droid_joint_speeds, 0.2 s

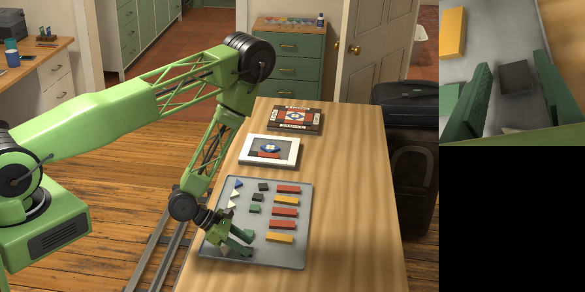R joints 10 77 138 -144 83 25, 618 -248 848, 46 -68 -56, -83 -56 0, 45. Torso joints 898. Base. Camera -309 -1047 1886, 62 61 -49, 70 -71 -1

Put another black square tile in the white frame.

[-0.01, 0.04, -0.03, 0.00, 0.01, 0.01, 0.56, 0.000, 0.000, 0.000, 0.00]
